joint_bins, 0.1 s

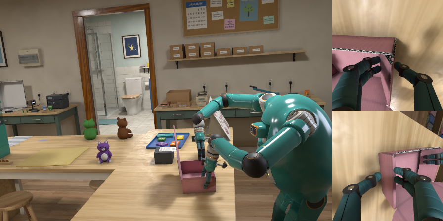R joints 78 68 -75 106 108 -54 -45, 446 -126 78, 0 52 -85, -2 85 52, 26, tips 0 -22 145, 12 21 147, -12 21 147. L joints 65 54 -57 117 63 -81 -17, 446 125 44, 26 -15 -95, 2 99 -15, 27, tips 0 22 146, 12 -23 146, -12 -22 147. Torso joints 477. Base. Camera 523 1587 732, 6 -98 -21, -100 -4 -8

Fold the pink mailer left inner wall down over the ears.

128 128 128 128 128 128 128 23 128 128 128 128 128 128 128 129 128 128 128 128 128 128 128 128 15 128 125 126 128 130 127 128 131 127 128 128 128 128
